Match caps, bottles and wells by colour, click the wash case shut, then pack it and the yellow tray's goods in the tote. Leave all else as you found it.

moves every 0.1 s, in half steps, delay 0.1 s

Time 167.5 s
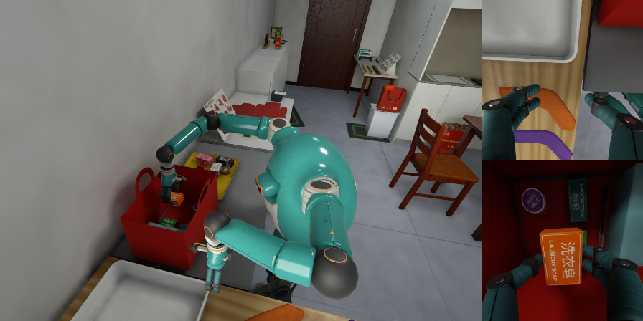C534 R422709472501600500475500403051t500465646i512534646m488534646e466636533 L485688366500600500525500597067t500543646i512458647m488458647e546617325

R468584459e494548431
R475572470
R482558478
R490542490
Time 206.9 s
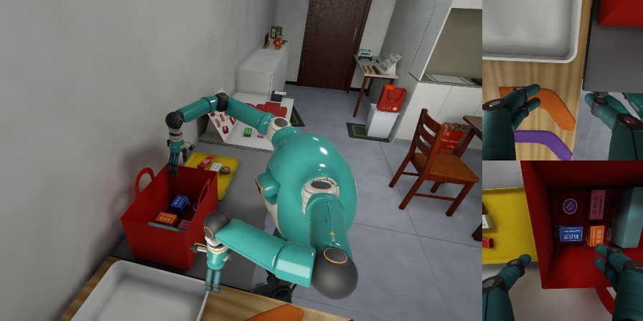C534 R431677498499600500475499403097t500442645i512556646m488557647e478620557 L485689366500600500525500597067t500543646i512458647m488458647e546617324

R545498597
R545508597
R543514596
R543522593
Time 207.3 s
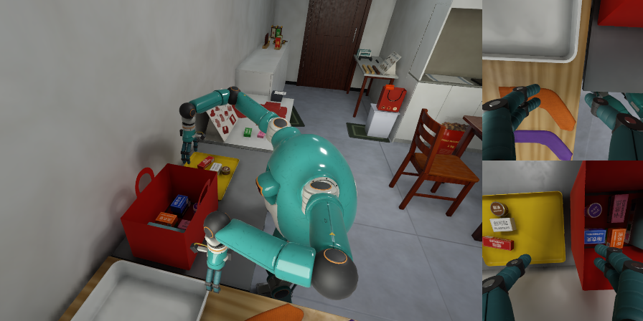C534 R442677519499600499475499403097t500442645i512556646m488557647e493619575 L485688366500600500525500597067t500543646i512458647m488458647e546618324

R542530592
R538540590502498501500
R537548586
R535558582501500498500
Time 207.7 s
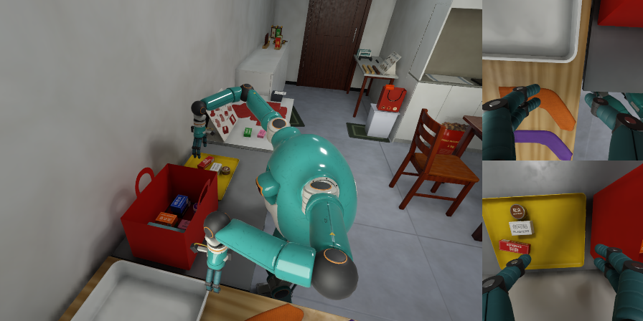C534 R451683540499600500476499403097t500442645i512556646m488557647e510619587 L485689366500600500525500597067t500543646i512458647m488458647e546618324

R530566578
R526576570
R524580563
R523586562
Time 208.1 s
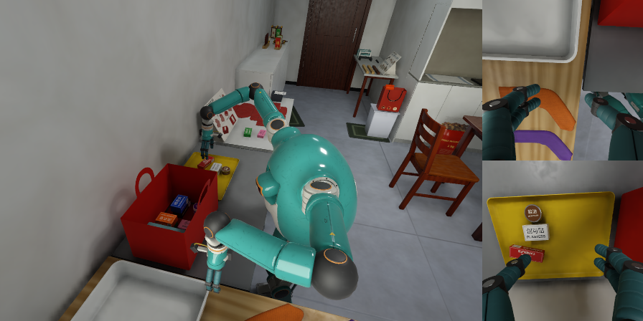C534 R458698557500600500476500403097t500442645i512556646m488557647e522619591 L485689366500600500525500597067t500543646i512458647m488458647e546618324

R519586559
R519586556
R520586552
R514578540
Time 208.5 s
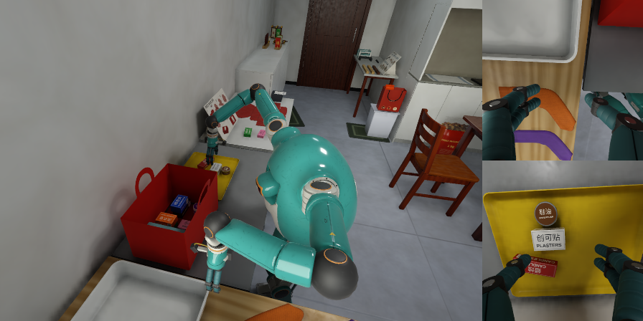C534 R463717570500600500476500403097t500442645i512556646m488557647e524620592 L485689366500600500525500597067t500543646i512458647m488458647e546618324

R510564526
R504540514
R500514503
R500502500
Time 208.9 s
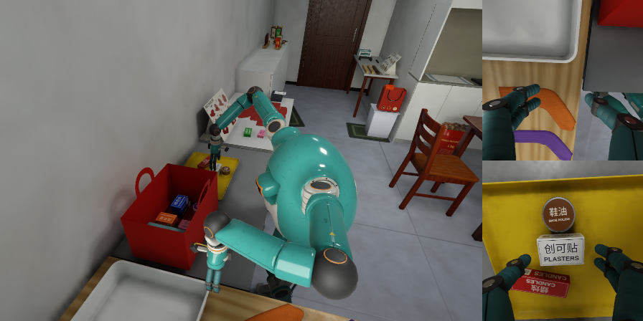C534 R466731577500600500476500403097t500442645i512556646m488557647e521624592 L485689366500600500525500597067t500543646i512458647m488458647e546618324

hold
hold
R500524503
R501546506e474518494
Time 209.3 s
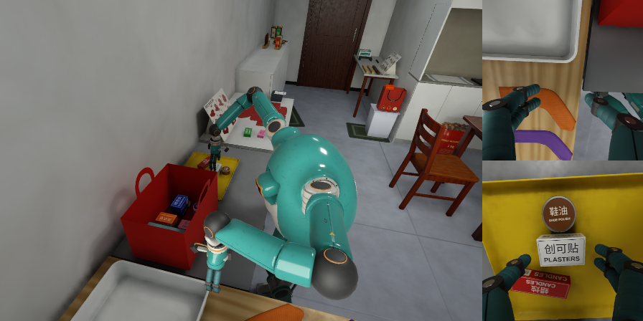C534 R466732577500600500476500403097t500442645i512556646m488557647e521624592 L485688366500600500525500597067t500543646i512458647m488458647e546618324

R499550504
R498538503
R504524501
hold
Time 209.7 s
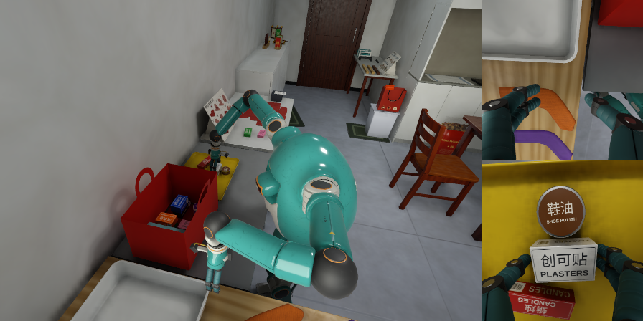C534 R466742578500600500476500403097t500442645i512556646m488557647e516628591 L485689366500600500525500597067t500543646i512458647m488458647e546617325

hold
R500500500
Rt500505500i500495500m500496500
Ri500494500m500495500
Ri500494500m500495500
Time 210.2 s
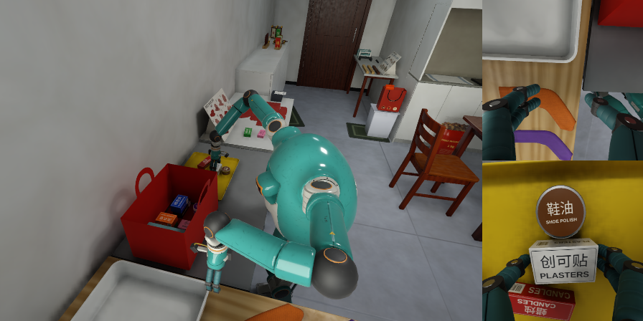C534 R466742578500600500476500403095t500443645i512556646m488556647e516629591 L485689366500600500525500597067t500543646i512458647m488458647e546617324

Rt500502500i500494500m500495500
Rt500502500i500494500m500495500
Rt500502500i500494500m500495500
Rt500503500i500494500m500495500
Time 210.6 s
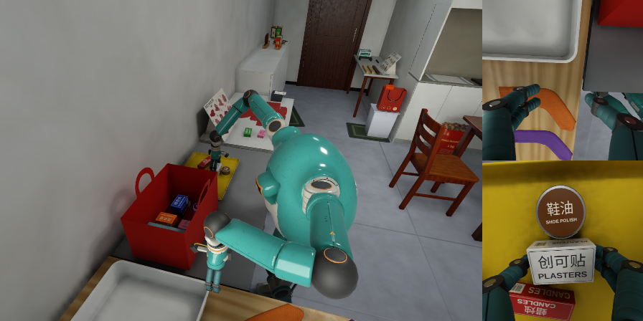C534 R466742578500600500476500403084t500448645i512548646m488550647e516629591 L485689366500600500525500597067t500543646i512458647m488458647e546617324

Rt500499500i500499500m500495500
Rm500495500
Rt500504500i500497500m500499500
Rt500510500i500494500m500497500
Rt500514500i500492500m500494500
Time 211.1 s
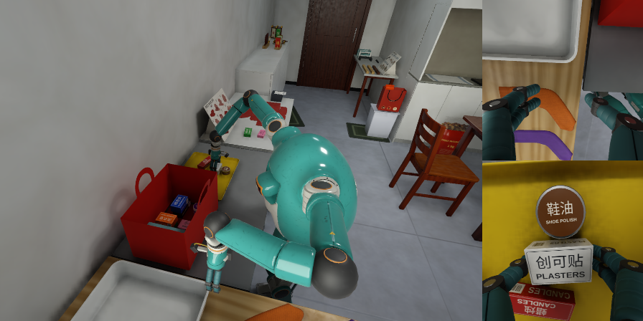C534 R466742578500600500476500403082t500447645i512546646m488546647e516629591 L485689366500600500525500597067t500543646i512458647m488458647e546617324

R500498500t500512500i500491500m500492500
R500486500t500512500i500489500m500491500
R498470496
R494448482
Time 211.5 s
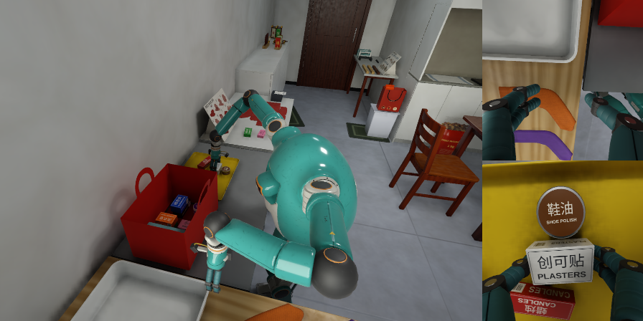C534 R466741578500600500476500403079t500450645i512545646m488546647e516628592 L485689366500600500525500597067t500543646i512458647m488458647e546617324

R488428467
R482416455498500499500
R478414447
R477412443
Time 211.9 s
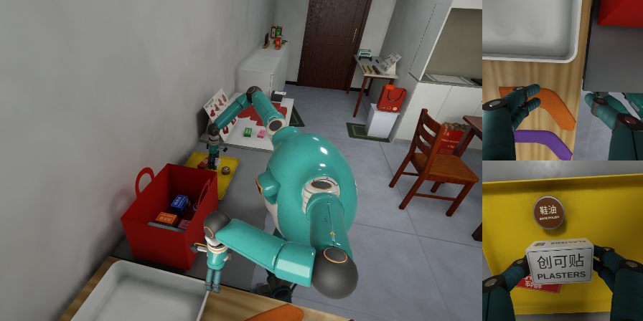C534 R463726571500600500476500403078t500450645i512545647m488545647e520623592 L485688366500600500525500597067t500543646i512458647m488458647e546617324

R476412440
R476414440500502500500
R476418437
R472422432
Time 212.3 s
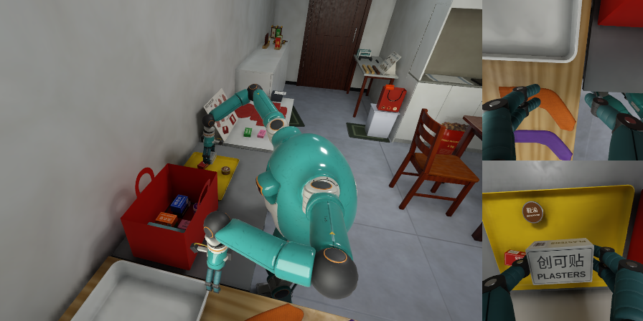C534 R458706558500600500475500403078t500450645i512545647m488545647e520620591 L485689366500600500525500597067t500543646i512458647m488458647e546617324

R469428427
R466434421e444496471
R464442417e438492466
R462448413
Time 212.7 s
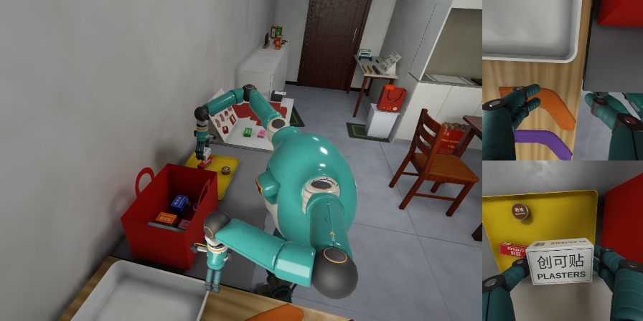C534 R451690542500600500475500403078t500450645i512545647m488545647e510619587 L485689366500600500525500597067t500543646i512458647m488458647e546617324

R460456409
R457470407
R457476404
R456484401
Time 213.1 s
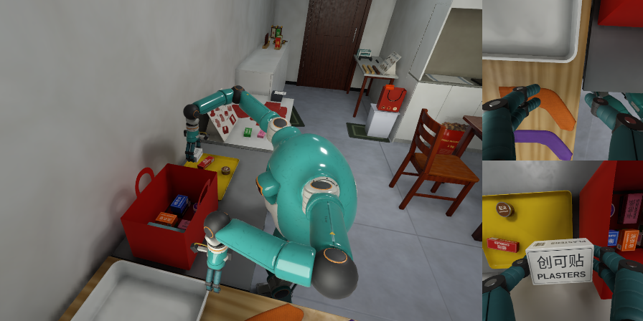C534 R443681525500600500475500403078t500450645i512545647m488545647e494619576 L485688366500600500525500597067t500543646i512458647m488458647e546617324

R455494403e433498421
R455504403
R457518404
R462542416
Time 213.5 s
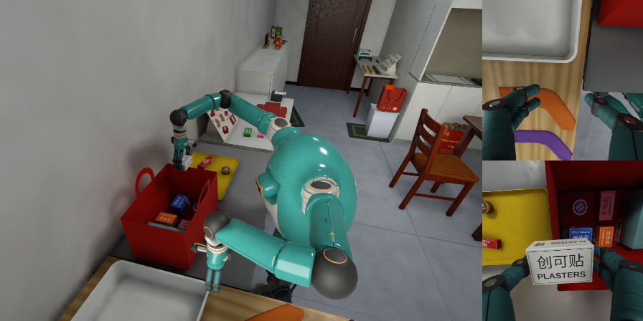C534 R432679500500600500475500403078t500450645i512545647m488545647e479620559 L485689366500600500525500597067t500543646i512458647m488458647e546617324

R468566434
R482588462
R493602489e489544488
R499608504e494544501
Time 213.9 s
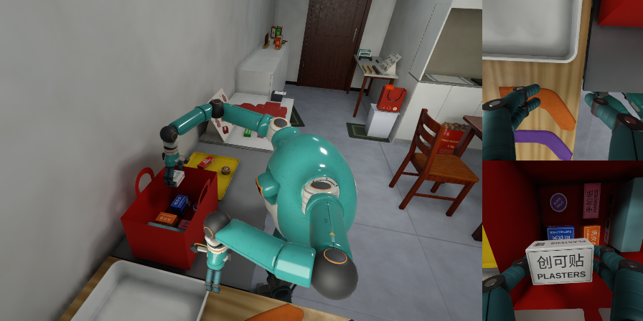C534 R426693486500600500475500403078t500450645i512545647m488545647e471627545 L485689365500600500525500597067t500543646i512458647m488458647e546617324

R503606510e498548503
R504590508e498544503
R502568504e498534499
R502552504e500526497
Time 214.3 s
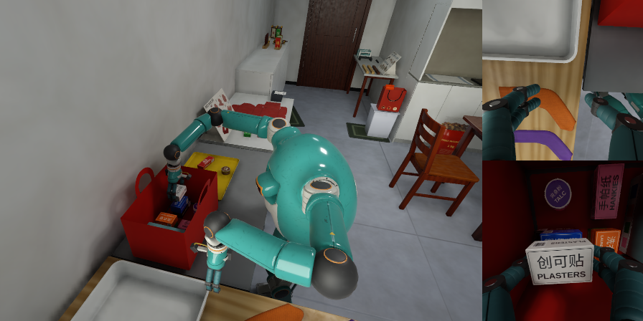C534 R426715487500600500475500403078t500450645i512545647m488545647e470637545 L485688366500600500525500597067t500543646i512458647m488458647e546617324

R500532503
R502518501
R500508500
hold
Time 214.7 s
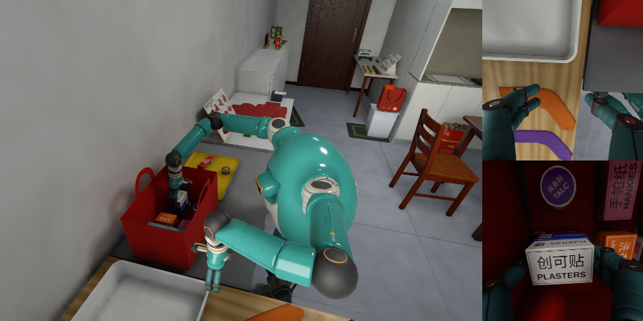C534 R426723487500600500475500403078t500450645i512545647m488545647e470641545 L485688366500600500525500597067t500543646i512458647m488458647e546617324

hold
hold
R500500500
hold
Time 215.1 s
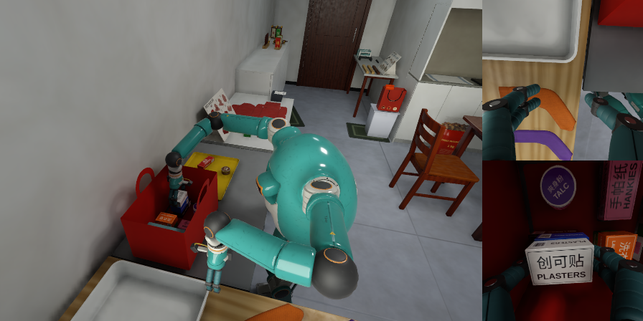C534 R426723488500600500475500403078t500450645i512545647m488545647e470642545 L485689366500600500525500597067t500543646i512458647m488458647e546617324

hold
hold
Rt500508500i500493500m500494500
R498502499t500502500i500498500m500498500
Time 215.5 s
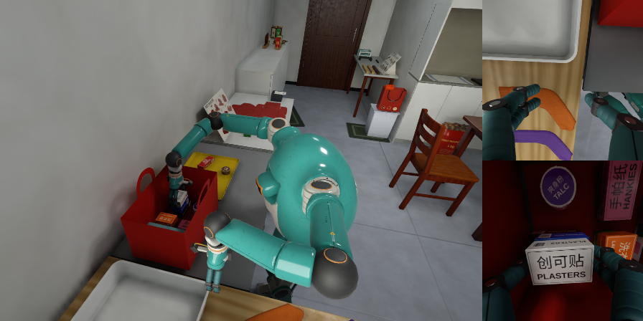C534 R426723487500600500475500403078t500450645i512545647m488545647e470641545 L485689366500600500525500597067t500543646i512458647m488458647e546617324

Rt500499500i500501500m500501500
Rt500498500i500503500m500503500
Rt500498500i500504500m500504500
Rt500496500i500505500m500505500
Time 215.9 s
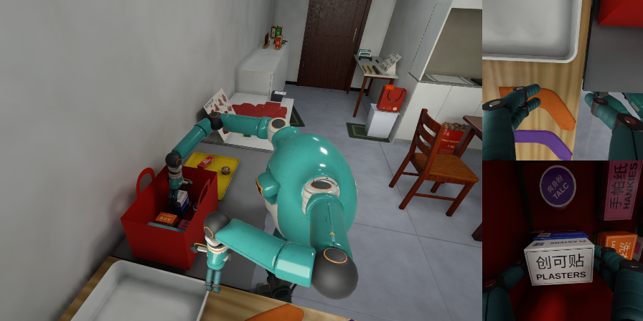C534 R426723487500600500475500403082t500447645i512546647m488547647e470642545 L485689366500600500525500597067t500543646i512458647m488458647e546617324

Rt500496500i500506500m500506500
Rt500499500i500505500
hold
hold
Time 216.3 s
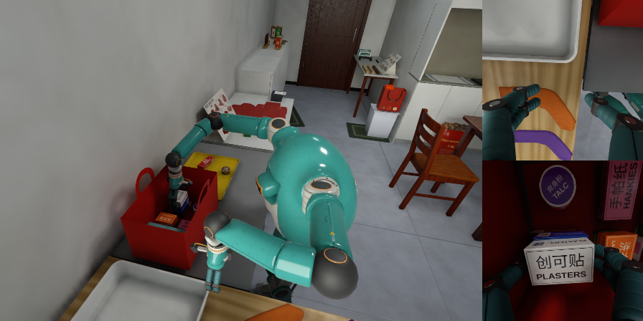C534 R426723487500600500475500403092t500444645i512553647m488553647e470642545 L485688366500600500525500597067t500543646i512458647m488458647e546617324

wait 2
R500486500t500501501
R500470500
R500448500503498500500t500501500
R501428498504496498500
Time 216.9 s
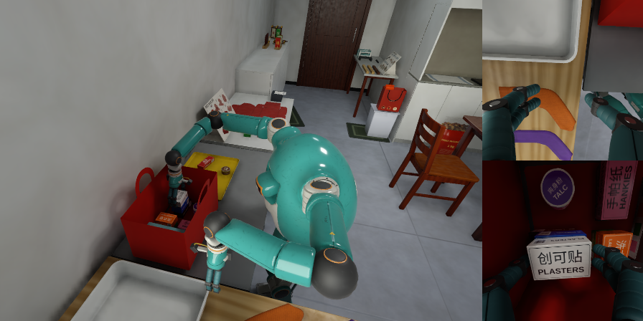C534 R426721487500600500475500403091t500445645i512553647m488553647e470640545 L485689366500600500525500597067t500543646i512458647m488458647e546617324

R499408494508494496500
R499402494511488496500e497446478
R501406496512480494500
R501414498511472493500
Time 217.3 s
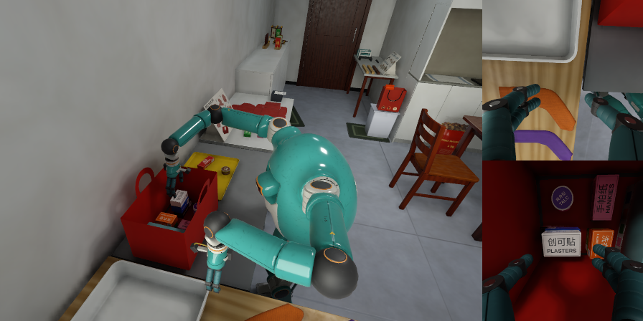C534 R426701487501600505481505402091t500446645i512554647m488553647e470630543 L485688366500600500525500597067t500543646i512458647m488458647e546617325

R502434504509468492500
R502446507508466493500
R504458508505466494500
R504464508503466493500
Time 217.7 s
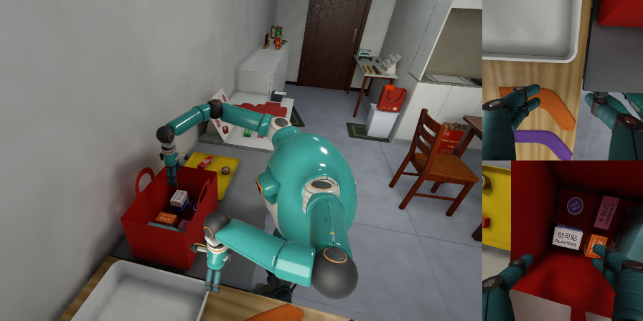C534 R426685487504599513505513401091t500446645i512554647m488554647e470623539 L485689366500600500525500597067t500543646i512458647m488458647e546617325

R503466510505466491500
R503470510505466491500
R504474511503466493500
R504476511502466491500e504484501
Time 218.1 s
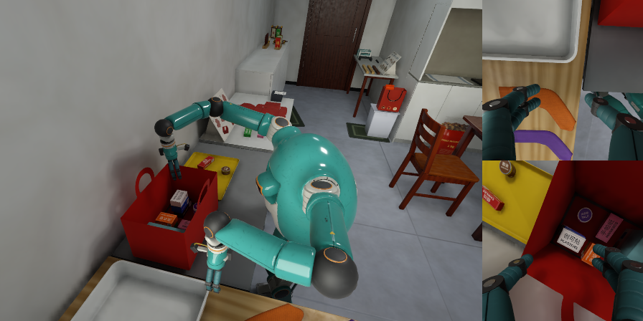C534 R427678489506598517528514405091t500446645i512554647m488554647e470621539 L485688366500600500525500597067t500543646i512458647m488458647e546617325

R504478514502466491500
R503482518502466491500
R504486527502466491500
R507492536500466490500
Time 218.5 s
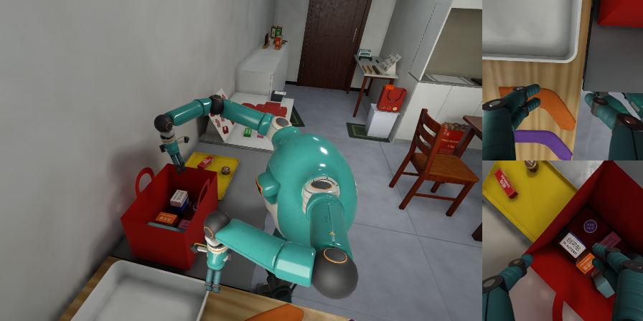C534 R428673493508598520556513418091t500446645i512554647m488554647e471618539 L485689366500600500525500597067t500543646i512458647m488458647e546617324

R511502550500466490500
R514512562499466492500
R517526578499468492500
R517534588499474492500e533508570
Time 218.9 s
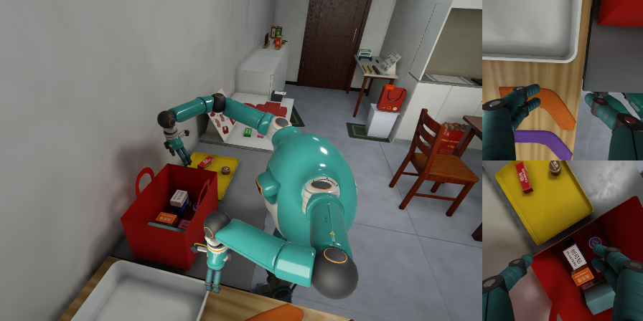C534 R430672501509597522574509433091t500446645i512554647m488554647e474619548 L485689366500600500525500597067t500543646i512458647m488458647e546617324

R518542593498480493500e538510571
R517546591498486496500e542512569
R517550591498490499500
R518552589498492499500
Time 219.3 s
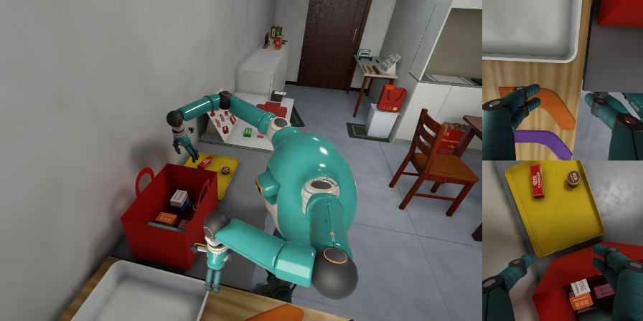C534 R434682523510597523586503449091t500446645i512554647m488554647e482621563 L485689366500600500525500597067t500543646i512458647m488458647e546617324

R517554588498496499500
R515556587497498500500
R515556587497498500500
R515556587497500500500
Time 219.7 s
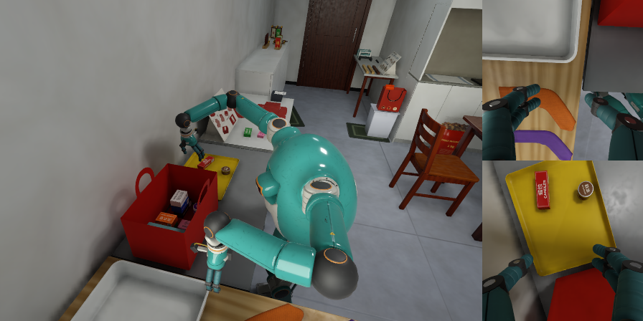C534 R438694543509597521588502452091t500446645i512554647m488554647e492625575 L485688366500600500525500597067t500543646i512458647m488458647e546617324

R515556587497500500500
R517556585497500500500
R517556585497500500500
R514556585e529500518
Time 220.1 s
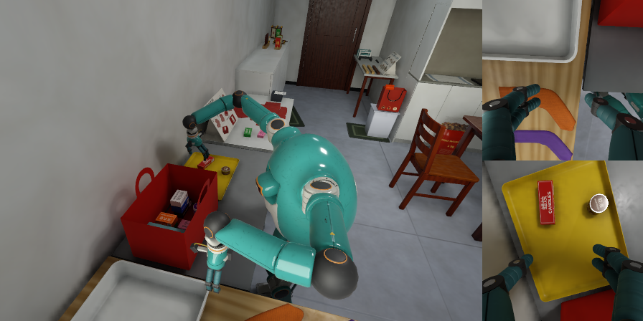C534 R442706562510598519588501453091t500446645i512554647m488554647e501627583 L485688366500600500525500597067t500543646i512458647m488458647e546617324

R514558585498500503500
R515558584496500502500
R516562582497500500500
R513560580
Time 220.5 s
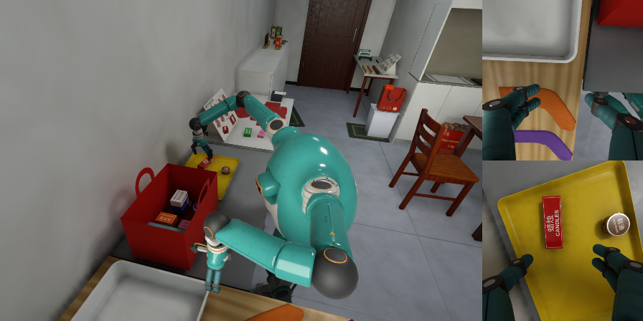C534 R445718579509598517588500453091t500446645i512554647m488554647e506629587 L485688366500600500525500597067t500543646i512458647m488458647e546617324

R511554563499500502500
R509548540499500502500
R503530518
R499512504
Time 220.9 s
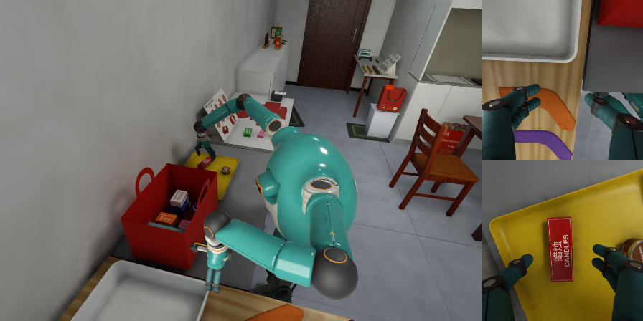C534 R448731595508598515588500452091t500446645i512554647m488554647e507633588 L485688366500600500525500597067t500543646i512458647m488458647e546617324

R498502499
hold
hold
R500500500
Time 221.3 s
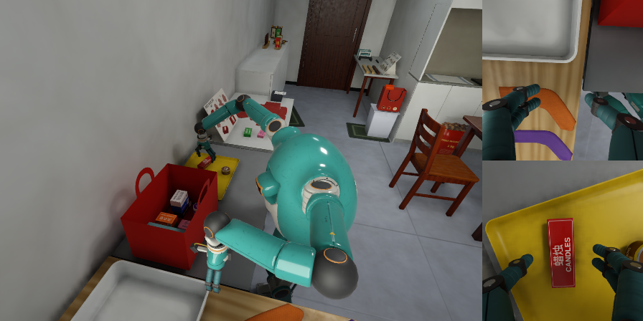C534 R448733595508598516588500452091t500446645i512554647m488554647e506634588 L485688366500600500525500597067t500543646i512458647m488458647e546617324

R500504500t500504500i500496500m500496500
R497520500t500512500i500488500m500488500
R496538499i500488500
R496542499t500508500i500489500m500489500
R497534500500502500500t500504500i500495500m500495500
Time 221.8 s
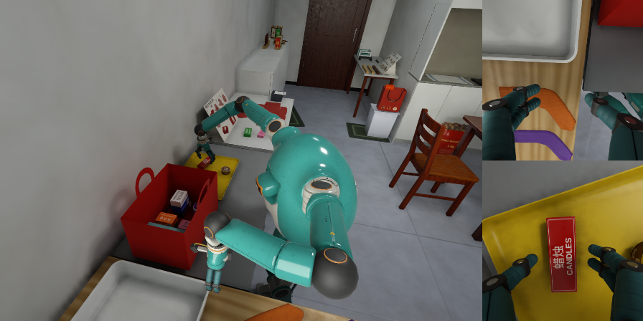C534 R448737595508598515588500452073t500455645i512545647m488545647e505637587 L485689366500600500525500597067t500543646i512458647m488458647e546617324

R500518500t500504500i500496500m500496500
Rt500498500i500496500m500496500
Rt500502500i500494500m500494500
Rt500506499i500492499m500491499
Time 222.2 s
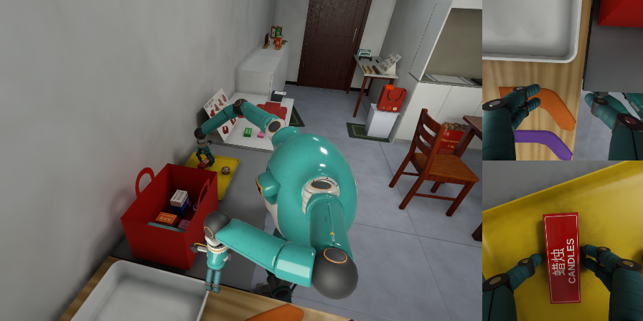C534 R448742595508598515588500452063t500459645i512538647m488539647e503640586 L485688366500600500525500597067t500543646i512458647m488458647e546617324

Rt500506500i500492499m500491499
Rt500508499i500491499m500490499
Rt500508499i500491499m500491499
Rt500508499i500491499m500491499
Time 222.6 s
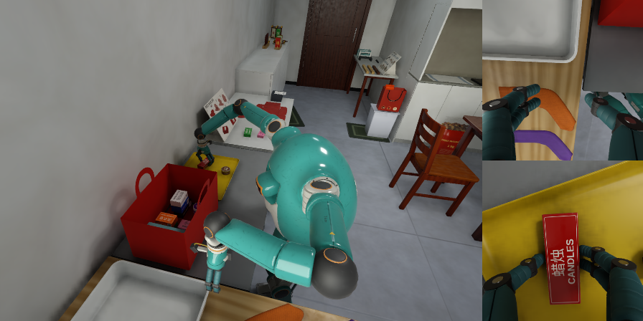C534 R448742596509598515588500452048t500464645i512530646m488530646e503640586 L485689366500600500525500597067t500543646i512458647m488458647e546617324

Rt500507499i500492499m500492499
Rt500508499
R500498500t500509499i500493499m500493499
R500486500
R498472496i500493499
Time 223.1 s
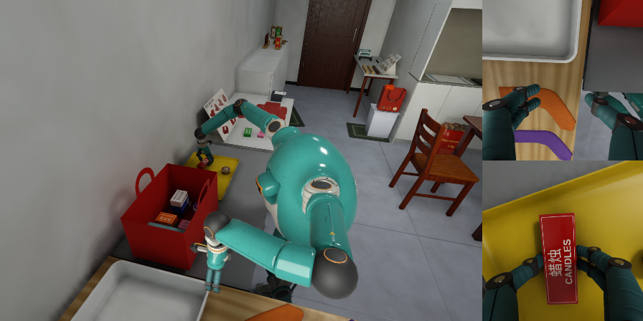C534 R448742595508598515588500452042t500467645i512525646m488526646e503640586 L485689366500600500525500597067t500543646i512458647m488458647e546617324

R499454479500504500500
R500442459499510502500
R499432440499516502500
R499430428497518500500e504464498
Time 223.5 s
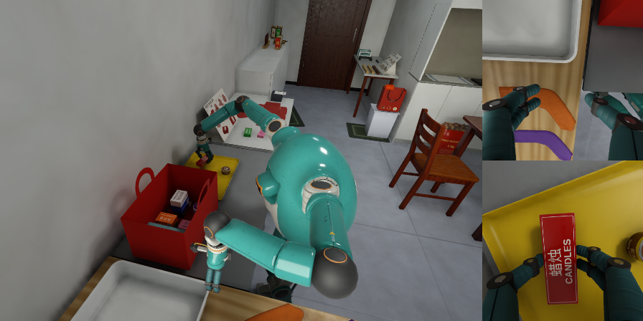C534 R447733591508599515586501449042t500467645i512526646m488526646e506635587 L485688366500600500525500597067t500543646i512458647m488458647e546617324

R497432423497520500500
R498432422500520500500
R498434422500520500500
R497434421497520500500
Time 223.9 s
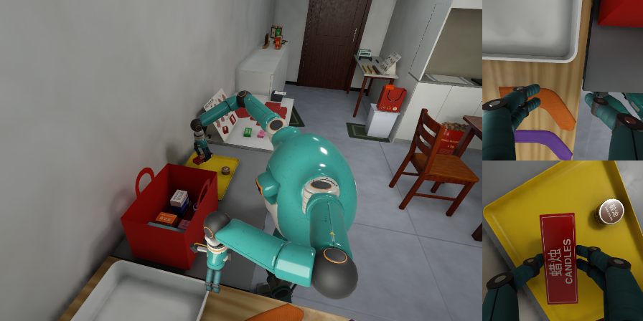C534 R447718574509599513577501437042t500467645i512525646m488526646e506628587 L485689366500600500525500597067t500543646i512458647m488458647e546617324

R498436419497522500500
R498436419498522499500
R497436418498522499500
R495438417499522502500
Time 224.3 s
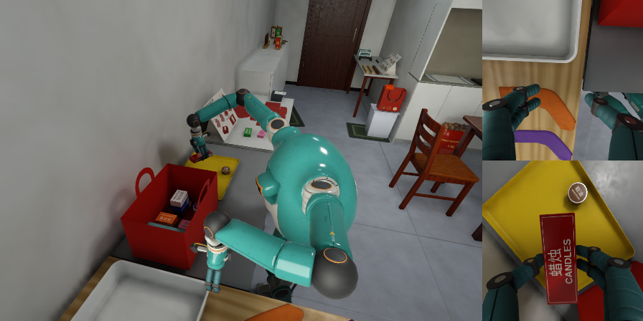C534 R446703556511599510566501425042t500467645i512525646m488526646e504625585 L485689366500600500525500597067t500543646i512458647m488458647e546617324

R496440415499522502500e467486474
R495442414498524499500e464482468
R495446414498526499500
R493448413498528499500
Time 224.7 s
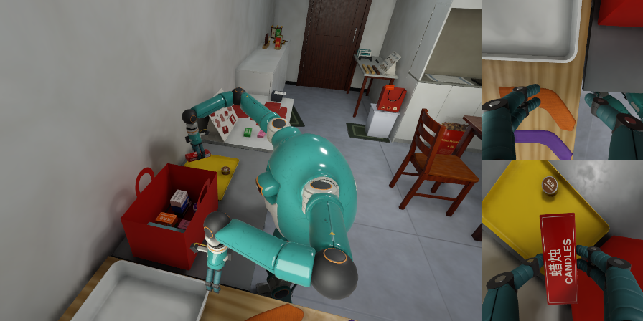C534 R445690537512599507552500414042t500467645i512525646m488526646e497622579 L485689366500600500525500597067t500543646i512458647m488458647e546617324

R493454410498528499500
R490456407500530500500
R489464404500532500500e454486443
R489478402498532499500e456488439
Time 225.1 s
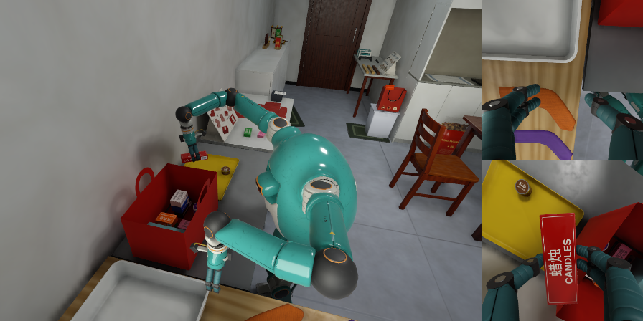C534 R443679517513599504532500405042t500467645i512525646m488526646e487620569 L485689366500600500525500597067t500543646i512458647m488458647e546617325

R490496400498532499500e456498437
R492516401498532499500e456508434
R494538408498528499500e461516440
R498552416498524499500
